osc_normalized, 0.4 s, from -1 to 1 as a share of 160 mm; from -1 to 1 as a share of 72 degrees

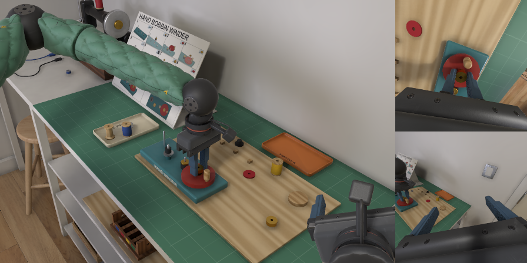R 627 -396 300, 89 42 -17, 45 -79 43, 110. L 713 39 65, 0 0 -100, -100 -1 0, 24. Camera 129 -547 716, 59 60 -54, 71 -70 1

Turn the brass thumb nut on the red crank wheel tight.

[0.001, 0.001, 0.000, 0.000, 0.000, 0.000, -1.00, 0.000, 0.002, 0.002, 0.000, 0.001, -0.631, 0.74]
